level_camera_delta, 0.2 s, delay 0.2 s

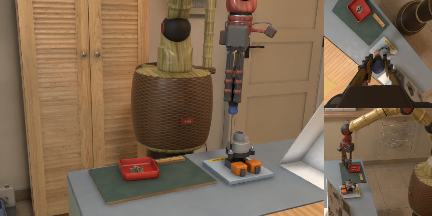R 199 202 939, -1 100 0, 33 0 94, 31. Base. Camera 445, 0 26 97, 100 -2 0

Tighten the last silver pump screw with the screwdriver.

R500500496500391500490 B500500500
